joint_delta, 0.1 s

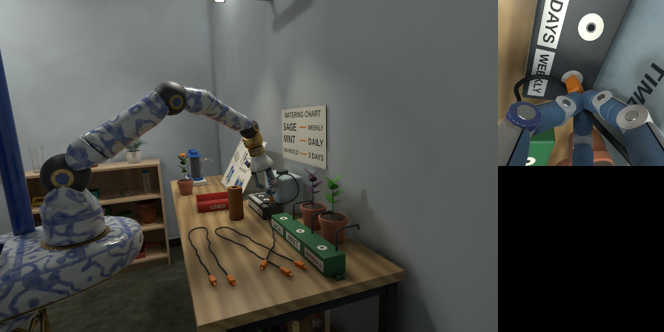R joints 13 51 22 68 -32 53 46, 700 -42 101, 23 -14 -96, 84 -47 27, 0, tips 0 -5 146, 5 5 149, -9 8 147. Torso joints 523. Base. Camera 37 -853 384, 57 81 -17, 81 -58 -5

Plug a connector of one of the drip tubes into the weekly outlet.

R500503499499500499499514t500515491i477485482m522485485 B500500500
